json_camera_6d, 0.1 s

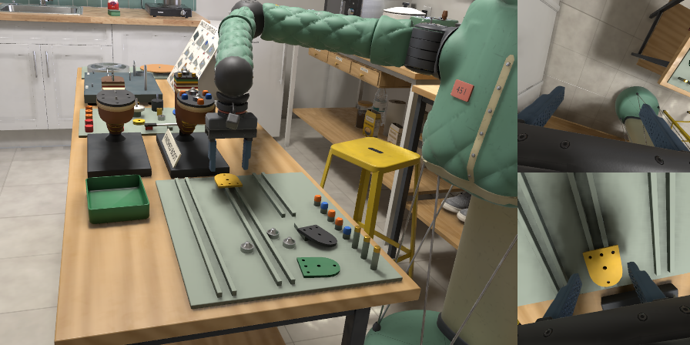R -70 -18 1176, -7 92 39, -95 5 -30, 68. L 404 -15 494, -7 92 39, -45 -38 81, 110. Base. Camera 1306, 7 -92 -39
{"right": {"position": [-0.070, -0.018, 1.176], "rotation": [0.295, 0.391, -0.872, -0.953, 0.049, -0.300], "gripper": 0.068}, "left": {"position": [0.404, -0.015, 0.494], "rotation": [-0.892, 0.118, -0.437, -0.448, -0.375, 0.812], "gripper": 0.110}, "base": [0.000, 0.000, 0.000]}

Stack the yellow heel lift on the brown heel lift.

{"right": {"position": [-0.070, -0.016, 1.176], "rotation": [0.295, 0.391, -0.872, -0.953, 0.051, -0.300], "gripper": 0.068}, "left": {"position": [0.404, -0.014, 0.494], "rotation": [-0.892, 0.118, -0.437, -0.448, -0.377, 0.811], "gripper": 0.110}, "base": [0.000, 0.000, 0.000]}
